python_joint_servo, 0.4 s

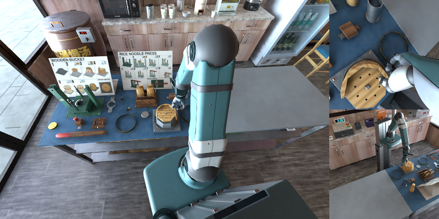R joints 14 24 127 29 81, 446 -58 147, 6 60 -80, -7 -80 -60, 9, tips 18 53 118, 23 75 98, 4 78 103. Torso joints 654. Base. Head -19 56. Camera 5 150 835, 53 -19 -82, -33 -94 0
arm.servo_j([0.241, 0.423, 2.209, 0.505, 1.418])
arm.gripper.move(0.009)
arm.move_thumb(0.018, 0.053, 0.118)
arm.move_index(0.023, 0.075, 0.098)
arm.move_middle(0.004, 0.078, 0.103)
torso.move(0.654)
base.move(0.000, 0.000, 0.000)
head.move(-0.337, 0.970)

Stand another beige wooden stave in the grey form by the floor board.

arm.servo_j([0.187, 0.519, 1.969, 0.654, 0.757])
arm.gripper.move(0.010)
arm.move_thumb(0.017, 0.051, 0.120)
arm.move_middle(0.004, 0.079, 0.103)
head.move(-0.336, 0.971)
